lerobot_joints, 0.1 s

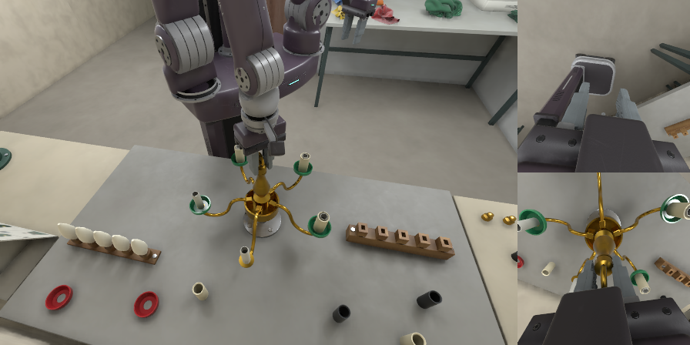R joints -4 3 32 125 0 20 -168, 311 -172 260, -1 0 -100, 13 99 0, 27. L joints 87 -19 37 124 0 38 0, 72 412 330, 0 0 -100, 100 -5 0, 42. Torso joints 830. Base. Camera 612 -390 670, -53 37 -76, 60 80 -3
{"right_j1.pos": -4.0, "right_j2.pos": 3.2, "right_j3.pos": 31.6, "right_j4.pos": 125.2, "right_j5.pos": -0.5, "right_j6.pos": 20.5, "right_j7.pos": -168.0, "right_grip.pos": 28, "left_j1.pos": 86.7, "left_j2.pos": -18.6, "left_j3.pos": 36.9, "left_j4.pos": 124.3, "left_j5.pos": -0.2, "left_j6.pos": 37.6, "left_j7.pos": 0.4, "left_grip.pos": 45, "t1.pos": 829.9, "forward.pos": 0.0, "left.pos": 0.0, "turn_left.pos": 0.0}

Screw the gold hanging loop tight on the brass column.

{"right_j1.pos": -4.0, "right_j2.pos": 3.3, "right_j3.pos": 31.7, "right_j4.pos": 125.2, "right_j5.pos": -0.3, "right_j6.pos": 20.4, "right_j7.pos": -161.1, "right_grip.pos": 22, "left_j1.pos": 86.7, "left_j2.pos": -18.6, "left_j3.pos": 36.9, "left_j4.pos": 124.3, "left_j5.pos": -0.2, "left_j6.pos": 37.6, "left_j7.pos": 0.4, "left_grip.pos": 45, "t1.pos": 829.7, "forward.pos": 0.0, "left.pos": 0.0, "turn_left.pos": 0.0}
